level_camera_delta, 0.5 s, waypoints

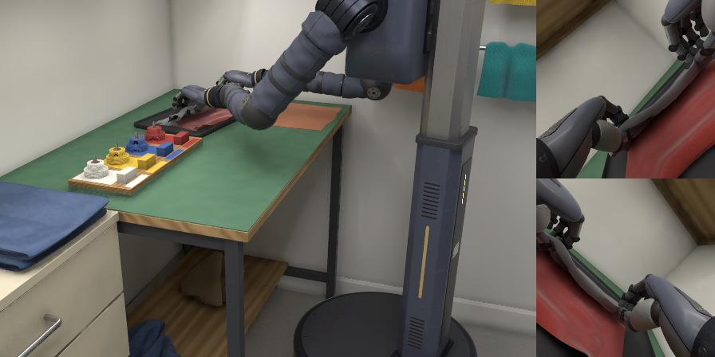R -154 546 2053, -55 78 30, -75 -62 23, 0, tips 15 43 122, 22 56 124, 4 55 124, -12 52 122, -28 54 109. L -259 553 1898, -56 77 30, 54 62 -57, 0, tips 16 -44 122, 21 -58 125, 4 -58 125, -12 -54 122, -28 -56 109. Base. Camera 596, 0 38 93, 100 0 0

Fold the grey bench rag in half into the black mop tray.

R515517491501500503500t501507497i499496499m500499499r500501500l500501500 L512510494501500503501t500493498i500506498m500503499r500500500l500500500 B500500500
